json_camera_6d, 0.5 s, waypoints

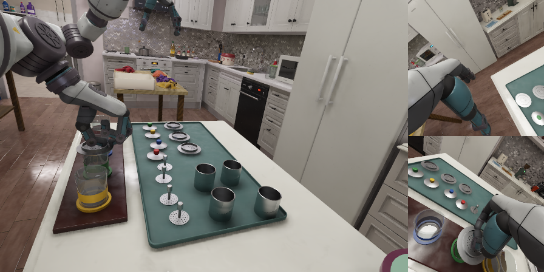R -238 27 548, -11 91 40, 93 -5 36, 0, tips 24 46 133, 28 67 135, 9 56 78. L -178 -436 893, -11 91 39, -92 6 -39, 119, tips 22 14 152, 30 -130 154, 6 -130 154. Camera 353, 11 -91 -39
{"right": {"position": [-0.238, 0.027, 0.548], "rotation": [-0.346, -0.407, 0.845, 0.932, -0.046, 0.360], "gripper": 0.000, "thumb": [0.024, 0.046, 0.133], "index": [0.028, 0.067, 0.135], "middle": [0.009, 0.056, 0.078]}, "left": {"position": [-0.178, -0.436, 0.893], "rotation": [0.380, 0.403, -0.833, -0.919, 0.059, -0.391], "gripper": 0.119, "thumb": [0.022, 0.014, 0.152], "index": [0.030, -0.130, 0.154], "middle": [0.006, -0.130, 0.154]}}

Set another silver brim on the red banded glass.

{"right": {"position": [-0.219, 0.002, 0.569], "rotation": [-0.347, -0.407, 0.845, 0.932, -0.046, 0.360], "gripper": 0.002, "thumb": [0.024, 0.040, 0.133], "index": [0.027, 0.076, 0.135], "middle": [0.009, 0.054, 0.091]}, "left": {"position": [-0.178, -0.436, 0.893], "rotation": [0.380, 0.403, -0.833, -0.919, 0.059, -0.391], "gripper": 0.119, "thumb": [0.022, 0.014, 0.152], "index": [0.030, -0.130, 0.154], "middle": [0.006, -0.130, 0.154]}}
